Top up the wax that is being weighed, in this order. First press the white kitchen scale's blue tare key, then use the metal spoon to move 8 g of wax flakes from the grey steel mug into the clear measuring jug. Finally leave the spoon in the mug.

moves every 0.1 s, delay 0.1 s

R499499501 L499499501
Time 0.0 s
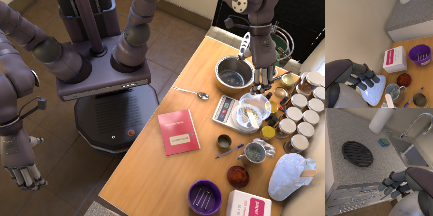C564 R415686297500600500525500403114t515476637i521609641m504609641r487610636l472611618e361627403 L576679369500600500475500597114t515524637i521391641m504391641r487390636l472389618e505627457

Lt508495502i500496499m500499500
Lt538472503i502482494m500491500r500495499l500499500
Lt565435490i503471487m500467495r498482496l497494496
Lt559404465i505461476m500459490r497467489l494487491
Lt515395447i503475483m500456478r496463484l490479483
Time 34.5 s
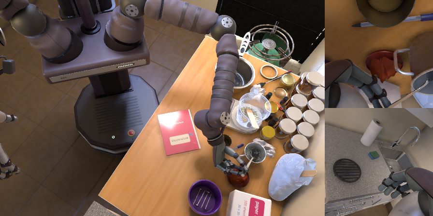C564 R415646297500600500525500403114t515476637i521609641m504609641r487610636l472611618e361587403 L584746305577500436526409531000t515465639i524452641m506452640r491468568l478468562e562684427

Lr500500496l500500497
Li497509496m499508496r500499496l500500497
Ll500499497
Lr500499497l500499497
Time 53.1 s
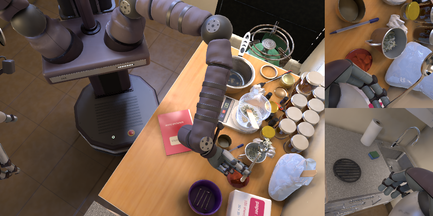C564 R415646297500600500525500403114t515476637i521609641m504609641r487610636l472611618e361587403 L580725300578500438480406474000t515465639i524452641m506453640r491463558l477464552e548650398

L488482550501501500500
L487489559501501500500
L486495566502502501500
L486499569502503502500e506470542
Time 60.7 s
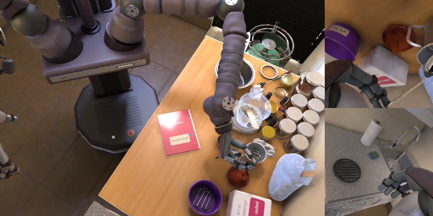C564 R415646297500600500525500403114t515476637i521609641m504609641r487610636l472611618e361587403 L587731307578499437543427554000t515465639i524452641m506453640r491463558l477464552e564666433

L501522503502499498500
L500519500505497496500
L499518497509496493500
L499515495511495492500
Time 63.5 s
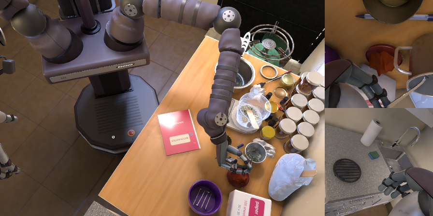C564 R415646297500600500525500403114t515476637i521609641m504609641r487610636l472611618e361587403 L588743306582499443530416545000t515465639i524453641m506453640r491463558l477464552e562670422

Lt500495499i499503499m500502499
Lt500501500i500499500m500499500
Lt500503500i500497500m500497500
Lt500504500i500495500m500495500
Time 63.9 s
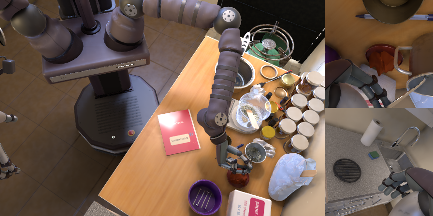C564 R415646297500600500525500403114t515476637i521609641m504609641r487610636l472611618e361587403 L588743306582499443530416545000t515467639i524451641m506451640r491463558l477464552e562670422

Lt500515500i501484499m500485500r500502505l500502504
Lt500511500i500487500m500487500r500502506l500502505
Lr500502506l500502505
Lr500502506l500501505
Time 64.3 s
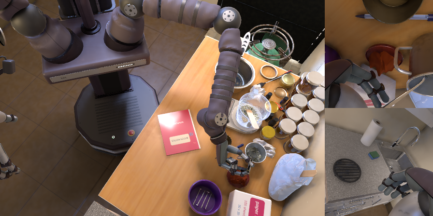C564 R415646297500600500525500403114t515476637i521609641m504609641r487610636l472611618e361587403 L588743306582499443530416545027t515479639i524437641m506437640r491465563l477466556e562670422

Lr500502505l501502505
Lr500502504
L494499504l500501502
L488499508l500500501
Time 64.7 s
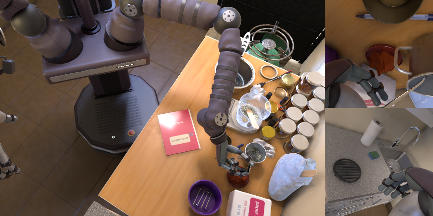C564 R415646297500600500525500403114t515476637i521609641m504609641r487610636l472611618e361587403 L588743306582499443530416545028t515480639i524436641m506436640r491468569l478468562e562670422

L479499515r500500501
L473497519t500505500i500495500m500495500
L472490519t500516500i500484500m500484500
L475480516
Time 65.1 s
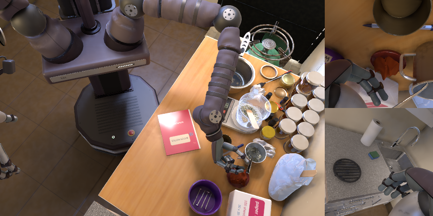C564 R415646297500600500525500403114t515476637i521609641m504609641r487610636l472611618e361587403 L581743311582499443530416545035t515482639i524433641m506433640r491468570l478468562e563669425

L476468511e500475505
L473460508e498467502
L463457507e496468497
L452461507
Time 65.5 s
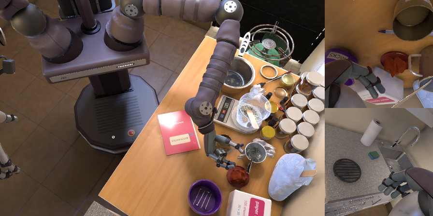C564 R416646297500600500525500403114t515476637i521609641m504609641r487610636l472611618e361587403 L573733314582499443530416545060t515495639i524420641m506420640r491468570l478468562e563660427

L452468507
L459475506
L474485504
hold
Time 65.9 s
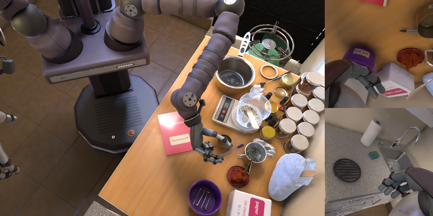C564 R415646297500600500525500403114t515476637i521609641m504609641r487610636l472611618e361587403 L559723316582499443530416545060t515495639i524420641m506420640r491468570l478468562e561655424

L495497501
hold
hold
hold
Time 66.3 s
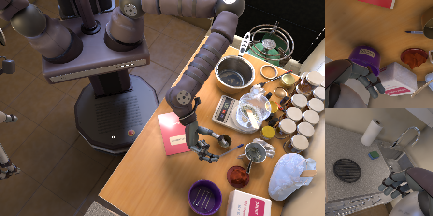C564 R415646297500600500525500403114t515476637i521609641m504609641r487610636l472611618e361587403 L557722317582499443530416545060t515495639i524420641m506420640r491468570l478468562e561655424

hold
hold
hold
hold
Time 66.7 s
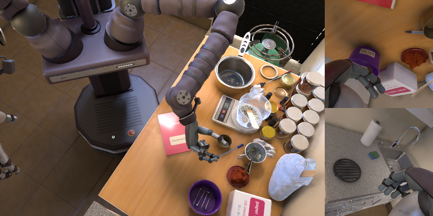C564 R415646297500600500525500403114t515476637i521609641m504609641r487610636l472611618e361587403 L557722317582499443530416545060t515495639i524420641m506420640r491468570l478468562e561655424

hold
hold
hold
hold
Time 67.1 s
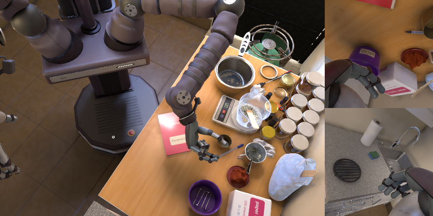C564 R415646297500600500525500403114t515476637i521609641m504609641r487610636l472611618e361587403 L557722317582499443530416545060t515495639i524420641m506420640r491468570l478468562e561655424

hold
hold
hold
hold
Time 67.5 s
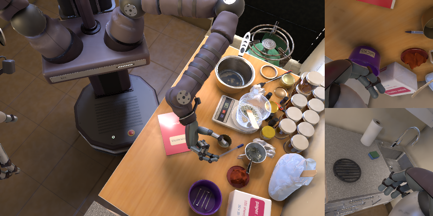C564 R415646297500600500525500403114t515476637i521609641m504609641r487610636l472611618e361587403 L557722317582499443530416545060t515495639i524420641m506420640r491468570l478468562e561655424

hold
hold
hold
hold
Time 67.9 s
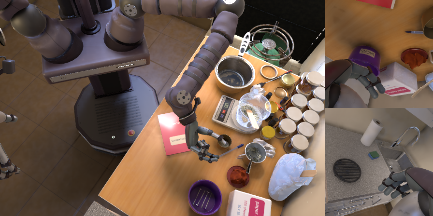C564 R415646297500600500525500403114t515476637i521609641m504609641r487610636l472611618e361587403 L557722317582499443530416545060t515495639i524420641m506420640r491468570l478468562e561655424

done
